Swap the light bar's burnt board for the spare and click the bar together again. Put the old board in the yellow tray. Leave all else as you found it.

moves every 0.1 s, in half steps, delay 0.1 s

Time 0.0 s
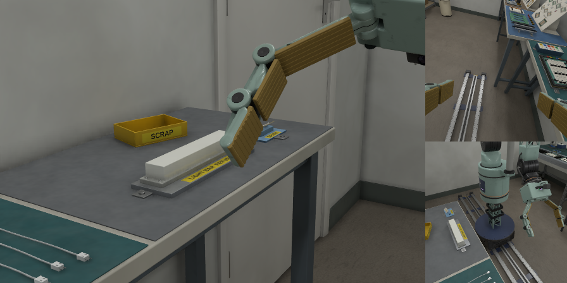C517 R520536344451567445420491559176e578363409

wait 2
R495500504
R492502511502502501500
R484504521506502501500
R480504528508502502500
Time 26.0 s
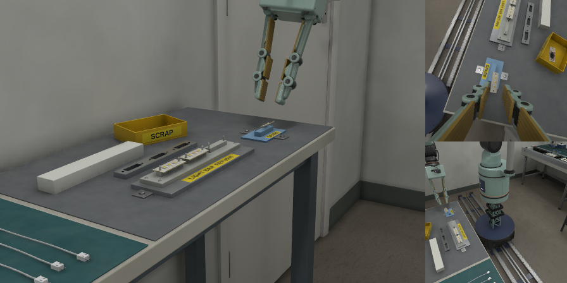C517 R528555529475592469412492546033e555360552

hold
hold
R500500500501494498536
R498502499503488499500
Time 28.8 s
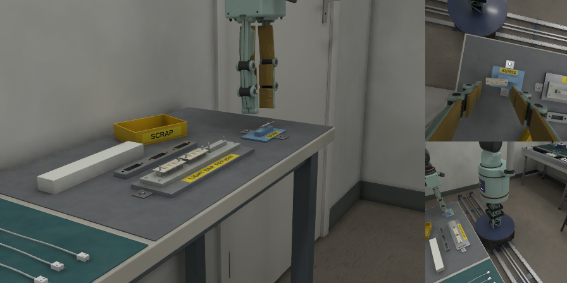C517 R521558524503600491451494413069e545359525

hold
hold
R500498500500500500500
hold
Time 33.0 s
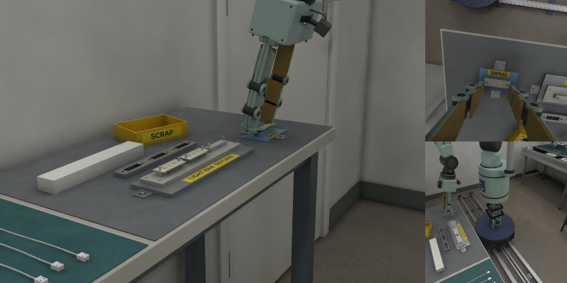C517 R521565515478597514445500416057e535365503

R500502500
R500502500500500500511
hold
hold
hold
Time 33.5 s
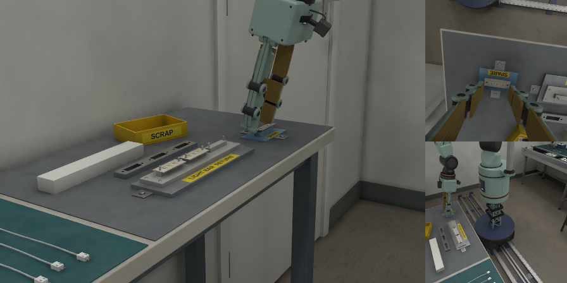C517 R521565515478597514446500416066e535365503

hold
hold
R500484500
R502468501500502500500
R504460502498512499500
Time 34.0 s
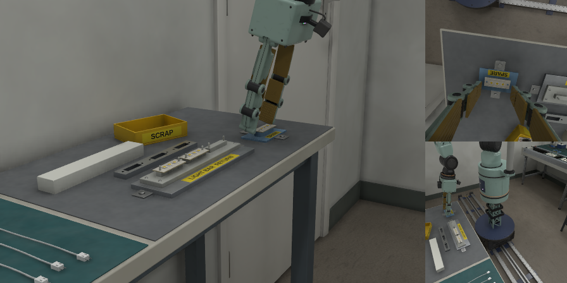C517 R521564515478597514445500416069e536364503

R503466504496524498465
R503476504495532497500
R505484503492536493500
R505492503490538493500
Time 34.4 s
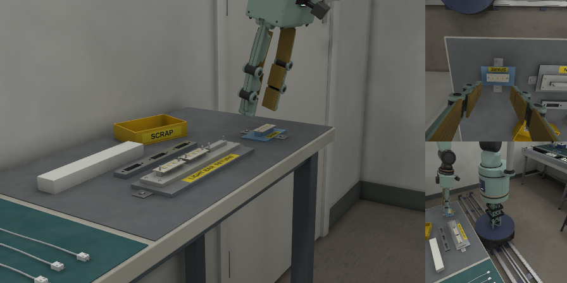C517 R522557516481597515434498425062e544357503

R505494503489538494500
R506496501487536495500
R505498503486536497500
R504498505486534497500
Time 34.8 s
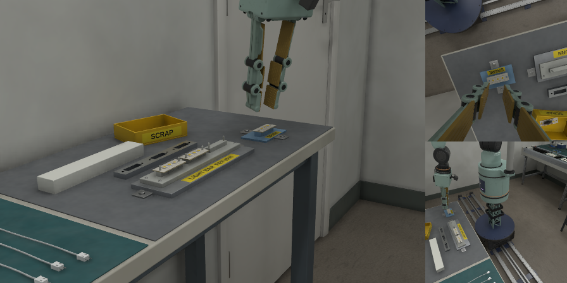C517 R523555516489599511416497446034e547354506

R504498502484534496500
R504500502484534496500
R504500502483534498500
R503498504483536498500
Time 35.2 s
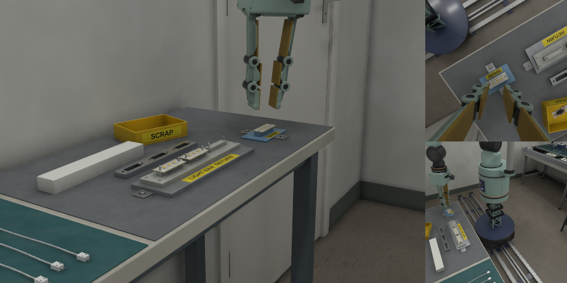C517 R524555516493600502405494470034e548354512

R503498504483536498500
R504500502482534499500
R504500502482534499500
R504500505482534499500
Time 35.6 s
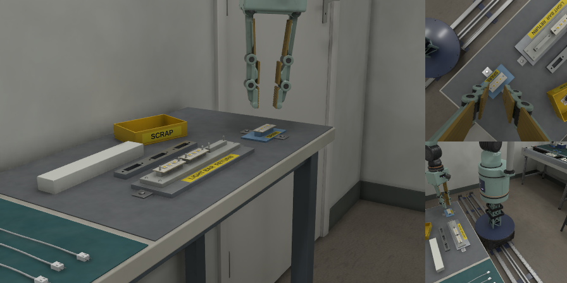C517 R525555517494599491400494500034e549355521

R504500502484534500500
R504500502483534502500
R504498502483534502500
R503498504483534502500
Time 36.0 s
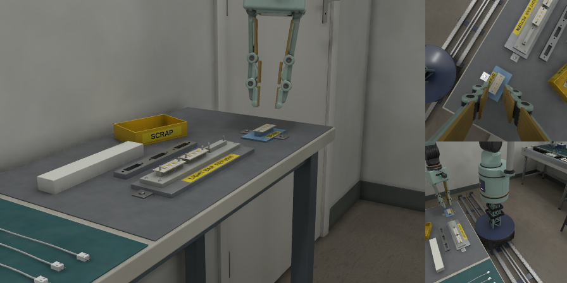C517 R525555517490598481403495525034e550356529

R504500502484534500500
R504500502484532500500
R504500502487526502500
R502500501490518501500
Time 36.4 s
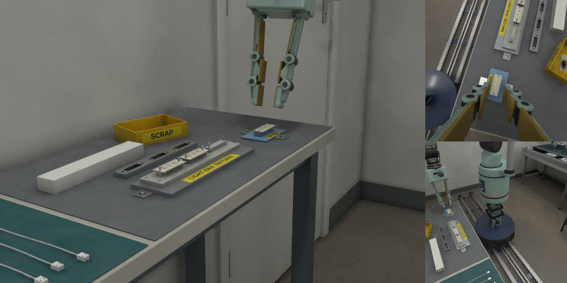C517 R526555518484595474412499548034e551357537

R502500501496512500500
hold
R501500498
hold
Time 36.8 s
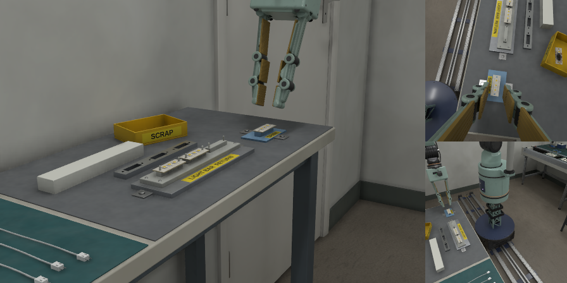C517 R526555518482594472416500555034e551357538

hold
hold
hold
R497508494497500501500
R492516486
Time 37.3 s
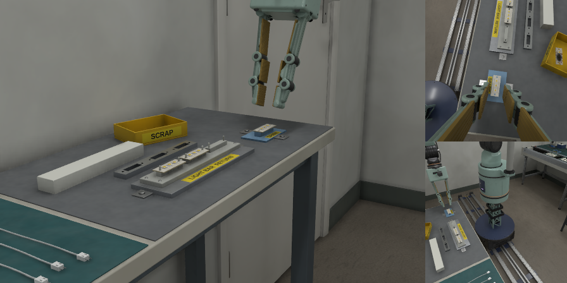C517 R526555518482594472416500555034e551357538

R487530482
R488534480
R492536486
R496530495
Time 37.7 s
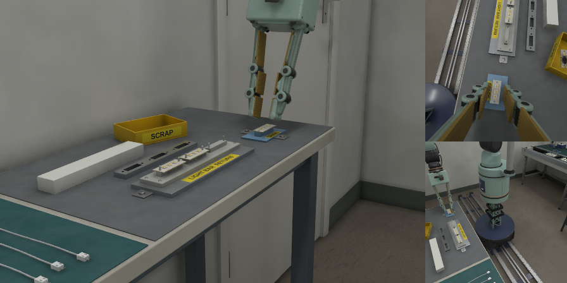C517 R524562514482594471416501555034e543365537

R498520499
R500514500
R500506500
hold
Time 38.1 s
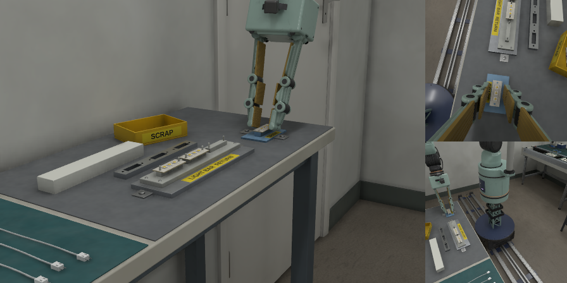C517 R524565514482594471416500554034e540368538

hold
R500500500500500500486
hold
hold
hold
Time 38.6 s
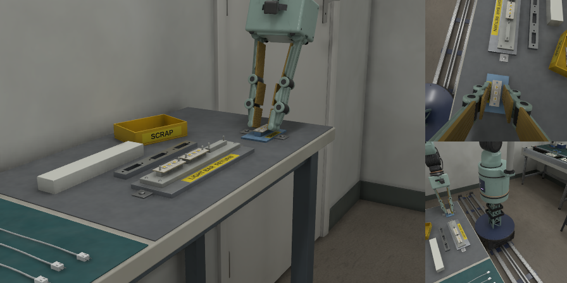C517 R524565514482594471416500555025e540368538

R500500500500500500496
hold
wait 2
R500488500
R498476499
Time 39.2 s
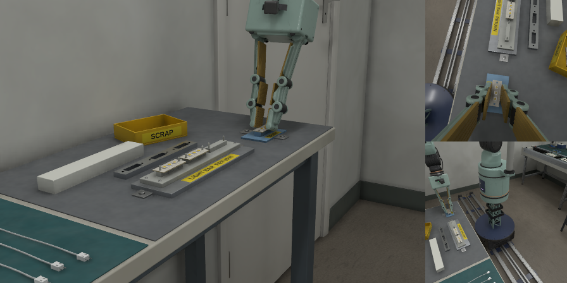C517 R524565514482594471416500555021e540368538

R495466493
R487464482
R473470462
R456478442
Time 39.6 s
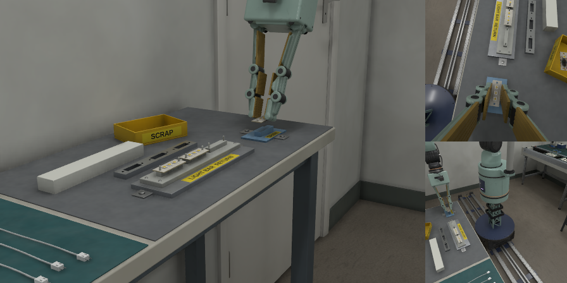C517 R522559512481594471416500555021e544362534

R444492427
R441496420
R439498419
R442500423
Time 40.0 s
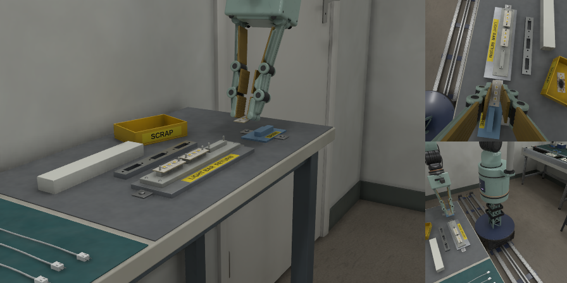C517 R510557496483594472416501555021e541360515

R450504432
R457508445
R472512464
R483514482
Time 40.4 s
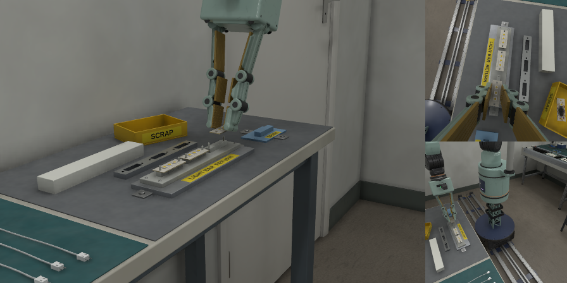C517 R501558482482594472416501554021e538363504

R494510494
hold
hold
hold
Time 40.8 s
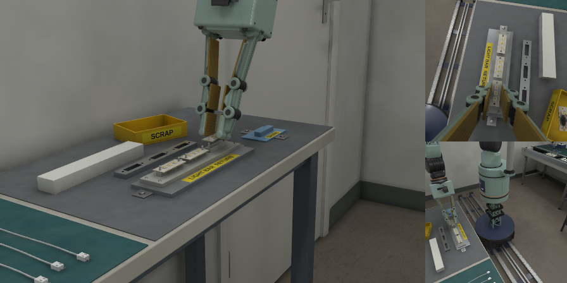C517 R499560481482594471416500555021e536364504

R500500500500498500500
hold
R500500500500500500500
hold
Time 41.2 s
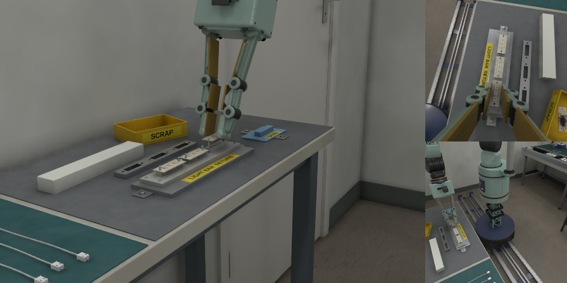C517 R499560481482594471416500554021e536364504

hold
hold
R500504500
R500508500
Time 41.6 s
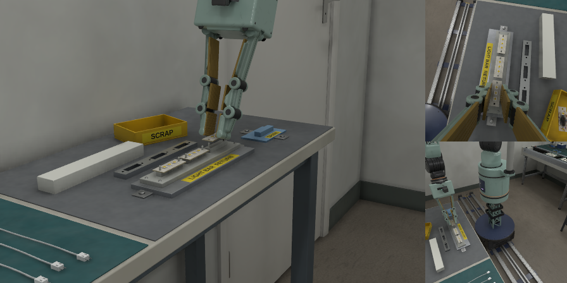C517 R499560481482594471416500554021e536364504

R500510500
R502510501
R502510501
R500510500
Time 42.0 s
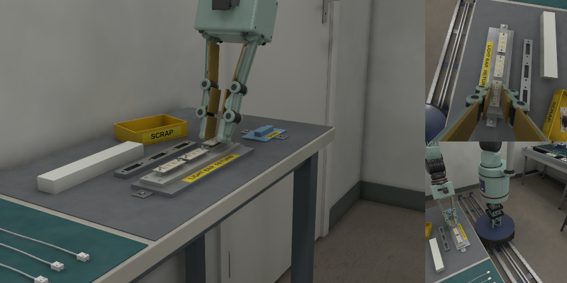C517 R499562481481594471416500554021e535366505

R500508500
hold
hold
hold
R500500500502500501510
